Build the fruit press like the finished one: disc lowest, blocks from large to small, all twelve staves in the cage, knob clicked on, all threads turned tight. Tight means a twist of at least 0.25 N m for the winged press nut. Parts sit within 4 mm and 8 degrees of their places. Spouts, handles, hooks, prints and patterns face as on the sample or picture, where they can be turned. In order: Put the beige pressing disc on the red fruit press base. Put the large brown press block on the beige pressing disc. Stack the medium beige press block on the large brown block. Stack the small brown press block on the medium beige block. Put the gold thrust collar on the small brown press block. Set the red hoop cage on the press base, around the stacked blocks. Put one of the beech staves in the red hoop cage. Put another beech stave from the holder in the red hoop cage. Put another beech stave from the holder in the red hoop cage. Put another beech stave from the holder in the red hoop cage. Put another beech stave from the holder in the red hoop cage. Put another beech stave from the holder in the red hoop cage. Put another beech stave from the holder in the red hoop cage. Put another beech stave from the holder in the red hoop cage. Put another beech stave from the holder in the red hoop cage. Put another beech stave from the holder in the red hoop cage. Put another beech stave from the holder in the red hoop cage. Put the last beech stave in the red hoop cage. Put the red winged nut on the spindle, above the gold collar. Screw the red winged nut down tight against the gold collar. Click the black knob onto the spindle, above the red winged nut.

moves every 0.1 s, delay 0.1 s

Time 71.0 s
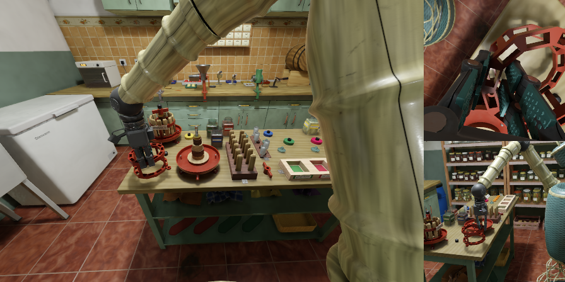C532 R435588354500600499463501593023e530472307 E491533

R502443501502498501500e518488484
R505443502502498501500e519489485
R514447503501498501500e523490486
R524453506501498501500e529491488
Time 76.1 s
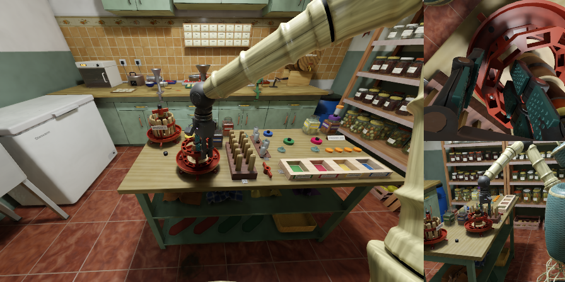C532 R490590368498600501447498585037e581475310 E491533

R529485497500509499500e522495481
R543489496499512499500e531497478
R551494496499513500500e534497475
R550496495500513499489e533498474
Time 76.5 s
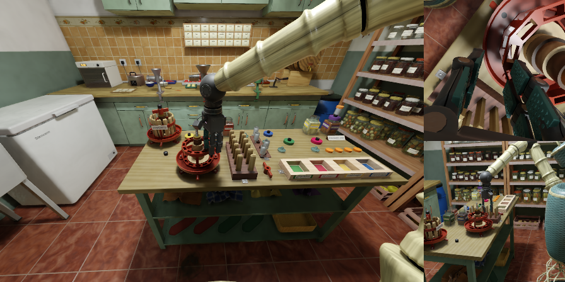C532 R502584367499600501457498590037e590473302 E491533

R549497495500513499500e532499473
R550497495500513499500e530500473
R551497495499514499500e529501473
R549501495499513499500e526502474
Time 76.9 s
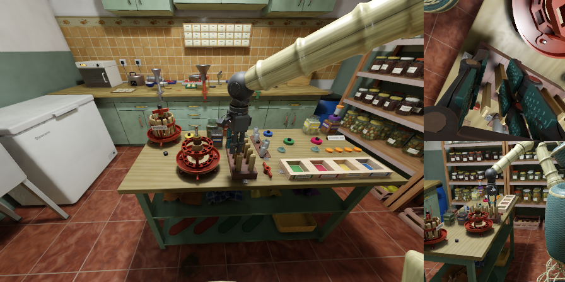C532 R524582365499600501475498597026e604473290 E491533

R547506496500513499500e523503477
R537514496500511499500e516503486
R520522498499507499500e504502500
R506522500e496501508
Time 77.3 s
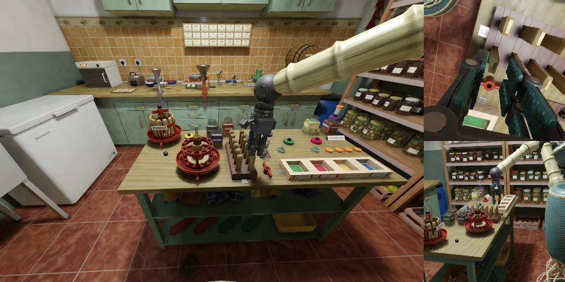C532 R543585363499600501494499600026e615475281 E491533

R500514500500501498500e495501507
R500506499501500499474e497500504
R500503500e499500501
R499501501500500500500
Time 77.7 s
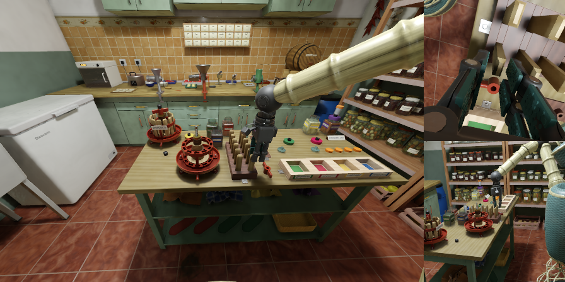C532 R545592362500600501497499600020e614475284 E491533

hold
R499501500
hold
hold
hold
